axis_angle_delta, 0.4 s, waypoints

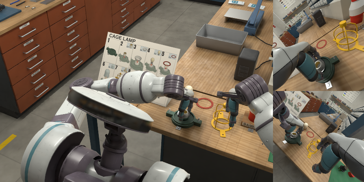R 635 -274 173, 0 1 -100, 97 25 0, 67, tips 21 15 153, 34 102 155, 9 102 155. L 708 -55 51, 1 0 -100, -100 1 -1, 57, tips 21 -18 153, 34 -95 155, 9 -95 154. Base. Camera -391 -361 1021, 71 36 -60, 45 -89 -1

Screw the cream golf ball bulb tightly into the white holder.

right position: 2.3 2.2 -0.5; rotation: -0.16 -0.22 -0.96 1.9; gripper: 6.8; thumb: 0.0 0.0 0.0; index: 0.0 0.0 0.0; middle: 0.0 0.0 0.0
left position: 0.0 0.6 2.3; gripper: 7.4; thumb: 0.0 0.9 0.0; index: 0.0 -1.1 0.0; middle: 0.0 -1.1 0.0
base: 0.0 0.0 0.0
